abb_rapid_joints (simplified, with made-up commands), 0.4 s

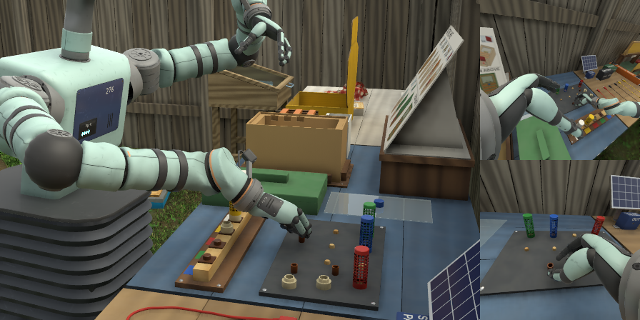R joints 79 61 -75 101 51 -48 129, 634 -125 885, 22 60 -77, 94 -34 0, 12, tips 13 22 104, 12 57 105, 6 36 62. L joints 86 71 -31 116 116 -80 113, 481 87 1185, -9 -78 -62, -99 2 13, 81, tips 13 10 103, 18 -89 104, 3 -89 105. Torso joints 186. Base. Camera 926 -1178 1351, -35 89 -29, 93 36 0
T_ROB_R: MoveAbsJ [78.8,60.9,-75.2,100.9,50.5,-48.3,128.6], v10, fine, tool0;
T_ROB_R: g_MoveTo 12.1;
T_ROB_R: Set_thumb [12.7,22.0,104.2];
T_ROB_R: Set_index [12.4,56.9,104.6];
T_ROB_R: Set_middle [5.7,36.5,62.3];
T_ROB_L: MoveAbsJ [86.0,71.0,-31.1,116.2,116.3,-80.3,113.5], v10, fine, tool0;
T_ROB_L: g_MoveTo 80.6;
T_ROB_L: Set_thumb [12.7,10.3,103.3];
T_ROB_L: Set_index [17.8,-89.0,104.3];
T_ROB_L: Set_middle [3.4,-89.5,105.3];
Set_torso [185.8];
Set_base [0.0,0.0,0.0];

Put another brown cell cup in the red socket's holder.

T_ROB_R: MoveAbsJ [77.8,58.9,-74.9,99.6,48.7,-48.5,129.4], v40, fine, tool0;
T_ROB_R: g_MoveTo 12.3;
T_ROB_R: Set_thumb [13.2,21.9,104.2];
T_ROB_R: Set_index [12.8,56.1,104.6];
T_ROB_R: Set_middle [5.7,36.6,62.1];
T_ROB_L: MoveAbsJ [86.0,71.0,-31.0,116.3,116.3,-80.3,113.5], v10, fine, tool0;
Set_base [0.1,0.0,0.0];
